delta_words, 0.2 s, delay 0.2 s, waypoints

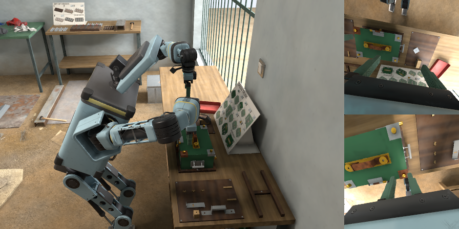R 86 903 1221, -1 100 1, 9 1 -100, 32. L 85 755 1477, 0 100 0, -2 0 100, 110. Base. Camera 1089, 0 52 85, 100 0 0

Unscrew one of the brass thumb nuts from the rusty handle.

R right 20 down 20 away 30 tipnear 1 cw 42 L right 0 B500500500
